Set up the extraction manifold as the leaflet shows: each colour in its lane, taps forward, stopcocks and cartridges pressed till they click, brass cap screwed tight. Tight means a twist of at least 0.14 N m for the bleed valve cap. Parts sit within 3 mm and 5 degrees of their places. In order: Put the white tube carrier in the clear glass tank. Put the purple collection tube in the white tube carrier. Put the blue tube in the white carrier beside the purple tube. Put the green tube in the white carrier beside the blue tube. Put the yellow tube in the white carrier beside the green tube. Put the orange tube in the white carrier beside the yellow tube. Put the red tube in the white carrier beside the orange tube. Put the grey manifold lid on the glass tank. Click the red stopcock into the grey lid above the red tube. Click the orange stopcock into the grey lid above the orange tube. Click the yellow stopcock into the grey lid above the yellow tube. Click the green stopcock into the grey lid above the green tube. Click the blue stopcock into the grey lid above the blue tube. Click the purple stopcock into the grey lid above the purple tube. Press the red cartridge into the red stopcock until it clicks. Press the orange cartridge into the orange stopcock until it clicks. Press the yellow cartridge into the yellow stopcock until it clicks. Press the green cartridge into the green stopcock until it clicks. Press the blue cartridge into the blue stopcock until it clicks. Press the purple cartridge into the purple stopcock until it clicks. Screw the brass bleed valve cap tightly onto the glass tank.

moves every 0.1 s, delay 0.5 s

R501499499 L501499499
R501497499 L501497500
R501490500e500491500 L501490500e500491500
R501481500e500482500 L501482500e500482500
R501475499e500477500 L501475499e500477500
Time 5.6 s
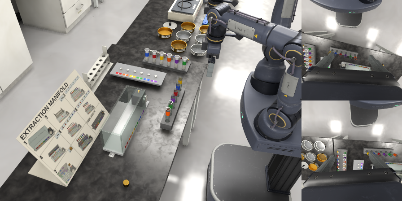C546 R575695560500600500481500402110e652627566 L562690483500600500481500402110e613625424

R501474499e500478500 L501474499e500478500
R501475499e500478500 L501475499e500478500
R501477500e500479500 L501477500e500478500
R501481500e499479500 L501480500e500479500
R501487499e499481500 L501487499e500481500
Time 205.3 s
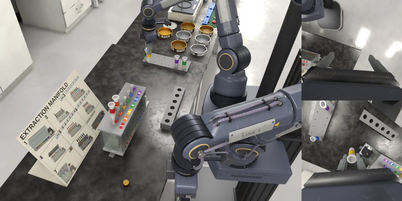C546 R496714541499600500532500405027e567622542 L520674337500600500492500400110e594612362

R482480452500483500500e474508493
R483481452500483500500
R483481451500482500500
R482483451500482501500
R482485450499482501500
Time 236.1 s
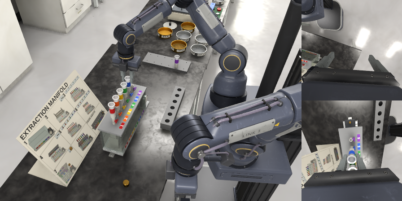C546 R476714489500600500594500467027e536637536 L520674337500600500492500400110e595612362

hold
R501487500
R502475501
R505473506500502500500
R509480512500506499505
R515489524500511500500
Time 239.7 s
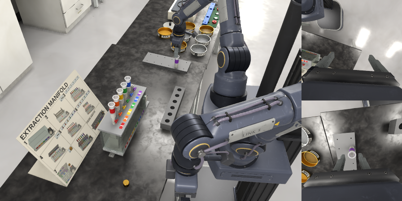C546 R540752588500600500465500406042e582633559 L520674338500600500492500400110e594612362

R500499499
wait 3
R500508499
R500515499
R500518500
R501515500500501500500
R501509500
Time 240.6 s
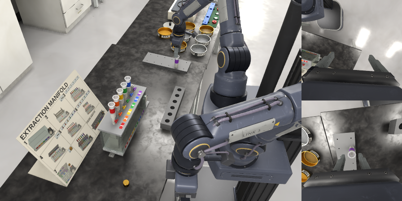C546 R540751588500600500465500406042e581633558 L520674338500600500492500400110e594612362

R501503499
hold
R501499499500500501460
R501499500500500501460
R501499500500500500460
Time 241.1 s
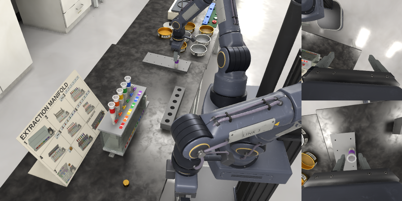C546 R539759588500600500465500406042e579638562 L520674338500600500492500400110e594612362

R501499500500500500460
hold
hold
hold
hold
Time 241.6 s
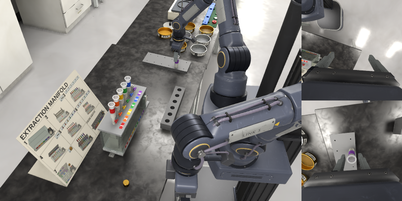C546 R540759588500600500465500406027e579638562 L520674338500600500492500400110e594612362

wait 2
R500486499
R498473496500498500500
R493463487500493500500
R485459477500488500500
R480459469500485500500
R478462465500483500500
R476464463499481500500
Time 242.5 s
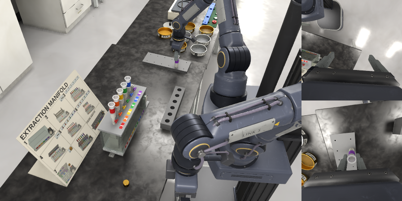C546 R539756588500600500465500406027e581634559 L520674338500600500492500400110e594612362

R475466462499480500500
R474467461500480500500
R475469461500481500500e500492489
R475470461500480500500
R475471462499480500500
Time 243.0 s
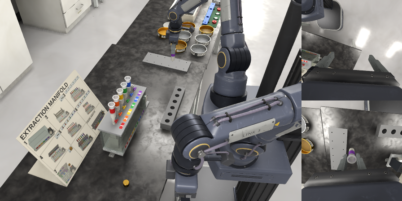C546 R530735573499600501489500401027e582622547 L520674337500600500492500400110e594612362

R475473462499481500500
R475474462500481500500
R475474461500480500500
R475474461500480500500
R475476462500480500500
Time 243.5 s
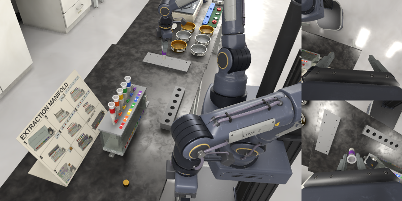C546 R516718553500600500526500403027e581618540 L520674337500600500492500400110e594612362

R476478462499481500500
R475478462499481500500e475511506
R475479462500481500500
R476481462500480500500
R476483461500480501500
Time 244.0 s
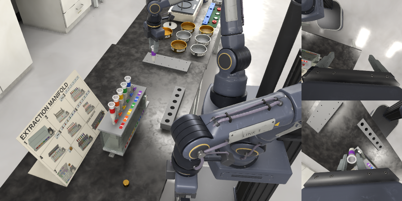C546 R502704532500600500559500419027e574619540 L520674337500600500492500400110e594612362

R477488463500481501500
R478493466500483500500
R484504476500487500500
R492516487500493501500
R498528495499497501500
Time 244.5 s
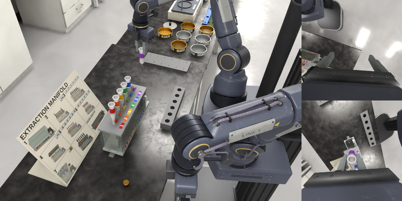C546 R488694512501600500584499446027e558625541 L520674337500600500492500400110e594612362

R501535499e491512507
R501535501e491513508
R501528500
R501516500
hold
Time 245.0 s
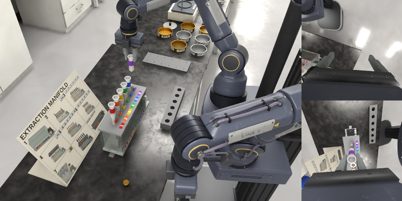C546 R480696499500600500594500466027e547630539 L520674337500600500492500400110e595612362

hold
hold
hold
hold
R502499501
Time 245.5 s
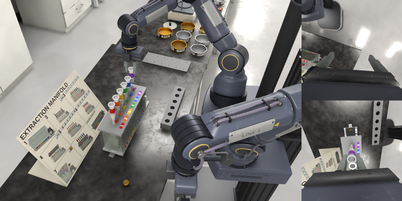C546 R479710499500600500594500466027e544634541 L520674337500600500492500400110e594612362

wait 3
R501504501
R501507502
R501508502
R501507501
R501506500
R501506500501500500500
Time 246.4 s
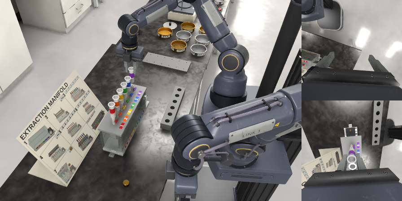C546 R480710499500600500594500466027e544634541 L520674337500600500492500400110e594612362

R501508500
R501510501
R501509501
hold
hold
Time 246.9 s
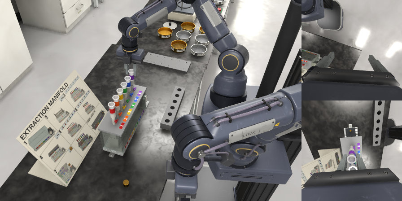C546 R480713499500600500594500466027e543635541 L520674337500600500492500400110e594612362

R501502501
R501499501
R501498501
hold
hold
R501498501500500500510
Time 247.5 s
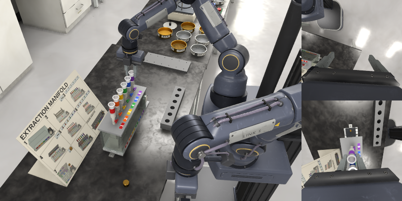C546 R480715499500600500594500467027e542635541 L520675337500600500492500400110e594612362

hold
hold
R501499500
hold
hold
hold
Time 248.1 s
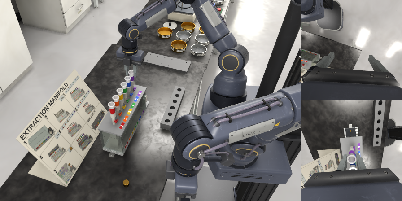C546 R480715499500600500594500467027e543635541 L520674337500600500492500400110e594612362

R501486500
R502473500
R503468495500500501500
R505473489500500500507
R509483475500500500500e498495492
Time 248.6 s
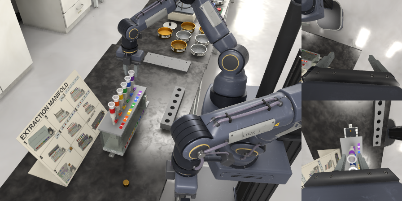C546 R480714500500600500594500466037e543635541 L520674337500600500492500400110e594612362

R512495462e492498489
R513507455e485501485
R513515451e480504481
R511521450e476507479
R509524451e474510476
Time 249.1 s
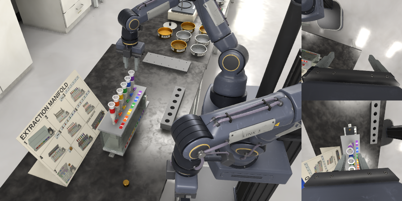C546 R481702494500600500594500466038e545631538 L520674337500600500492500400110e594612362

R506526452e472512473
R505527453e472514470
R502527453e473516468
R500529454e473519465
R499530454e475521463
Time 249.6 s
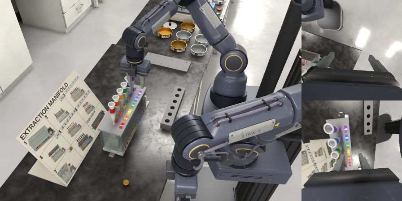C546 R487710469500600501594500466044e534633528 L520674337500600500492500400110e594612362

R497531456e477523462
R495532456
R493532457
R492532458
R491533459
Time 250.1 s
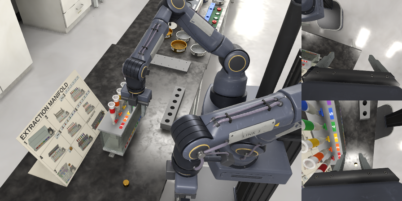C546 R487725443500600501594500466044e520642510 L520675337500600500492500400110e595612362

R489534461
R488536461
R487537463e497540460
R487536467e500542464
R490532476
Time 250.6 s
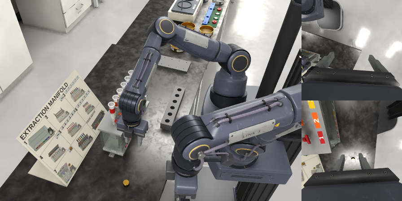C546 R483743420500600501594500466044e511656487 L520675337500600500492500400110e595612362

R494524486
R497512494
hold
hold
hold
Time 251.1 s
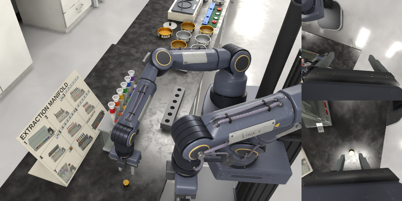C546 R476763402501600501594500466044e510676467 L520675337500600500492500400110e595612362

hold
R501507501
R501515501
R500520501
R500520501
R501519501
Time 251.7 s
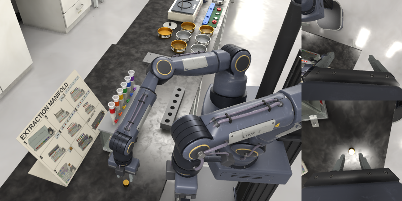C546 R475766400500600500594500466044e510679465 L520675337500600500492500400110e595612362

R500516501
R501509501
hold
R501499501
R501499501499501500460
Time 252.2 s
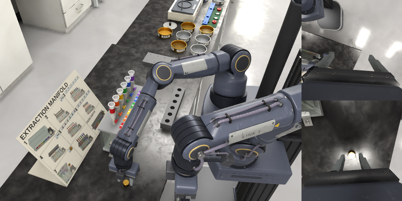C546 R475776400500600500594500467044e511685463 L520675337500600500492500400110e595612362

R501499501499501500460
R501499501500500500460
hold
R501499500500500500461
hold
hold
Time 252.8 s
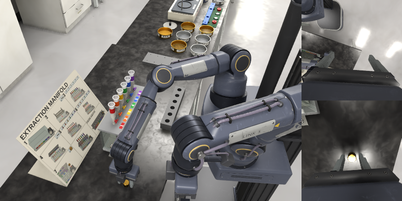C546 R475778400500600500594500466044e511687463 L520675337500600500492500400110e595612362

R501499501
hold
hold
hold
hold
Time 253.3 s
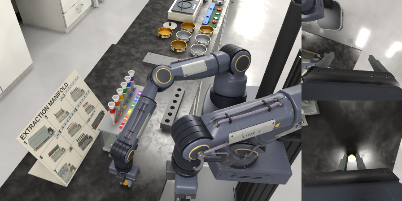C546 R475778400500600500594500466026e511687463 L520675337500600500492500400110e595612362

R502487502
R504474505500499500500
R511464515500497500500
R519462525500495500500e494462535
R524463533500494500500
R526465538500493500500
R526467541500492499500
R524469542500491499500
R523470545501491499500e509470545
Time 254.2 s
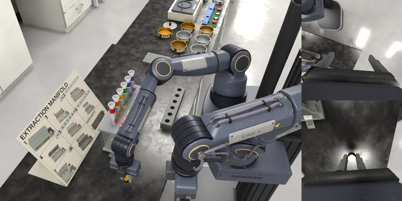C546 R478767404500600500595500469026e509674472 L520675337500600500492500400110e595612362

R521471545501491500500e512474545
R519471548500491500500
R517472549500490499500
R514473549501490499500
R511474550501490499500
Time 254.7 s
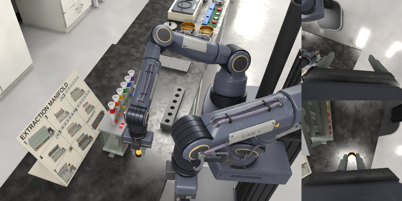C546 R491750425499600499598500482026e511654495 L520675337500600500492500400110e595612362

R507474551500490500500e529483545
R505475552500490500500e532486544
R501476554500490500500
R498477552500490499500
R495478552500490499500
